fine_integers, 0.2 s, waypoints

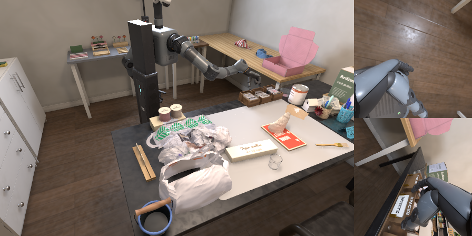R 547 -591 826, -21 -52 -83, 91 -41 3, 52, tips 16 0 124, 28 93 125, 6 44 75, -13 40 66. L 212 236 502, 63 -66 -41, 11 -45 89, 96, tips 17 13 122, 29 -106 123, 6 -107 125, -18 -107 121. Base. Camera -837 -1302 1570, 50 63 -59, 77 -63 -1
54677,-59128,82567,22854,14666,-6748,5247,1631,-34,12394,2783,9344,12479,560,4382,7470,-1312,4029,6625,21178,23564,50188,19785,5378,6284,9600,1686,1264,12196,2906,-10599,12349,560,-10691,12459,-1799,-10703,12099,0,0,0

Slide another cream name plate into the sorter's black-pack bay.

53506,-58647,83895,23075,14620,-6937,5276,1649,27,12387,2747,9358,12475,560,4387,7447,-1329,4015,6590,21195,23567,50161,19781,5380,6287,9600,1683,1261,12196,2905,-10594,12350,560,-10686,12460,-1800,-10705,12098,-6,0,-3
